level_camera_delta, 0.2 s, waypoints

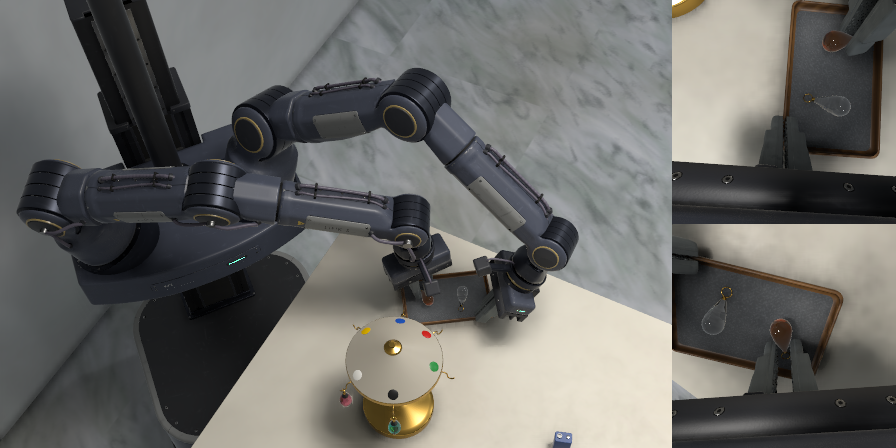R 21 1402 864, 8 100 3, -93 9 -37, 12. L 125 1403 807, -47 88 -3, -7 0 100, 2. Camera 1424, -8 81 59, 100 10 0

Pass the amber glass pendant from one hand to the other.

R500478500501505496492 L500500500500500500498
